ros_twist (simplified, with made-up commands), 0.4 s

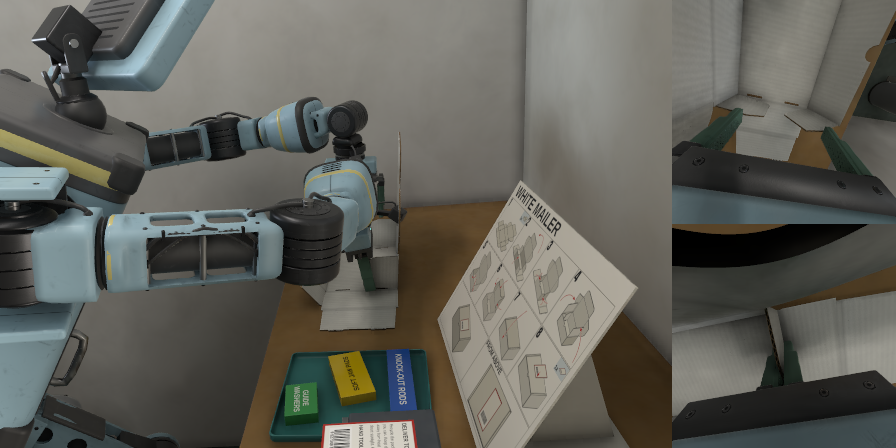R 573 27 16, 14 -5 -99, -34 -94 0, 3. L 616 239 90, -1 1 -100, -93 38 2, 110. Base. Camera 271 -930 497, 24 91 -33, 96 -28 -9

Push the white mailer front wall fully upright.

right_twist: {linear: {x: 0.000, y: 0.000, z: 0.000}, angular: {x: 0.00, y: 0.00, z: 0.00}}
right_gripper: {position: 0.004}
left_twist: {linear: {x: -0.009, y: 0.004, z: -0.028}, angular: {x: 0.00, y: -0.01, z: 0.02}}
left_gripper: {position: 0.110}
cmd_vel: {linear: {x: 0.000, y: 0.000}, angular: {z: 0.000}}
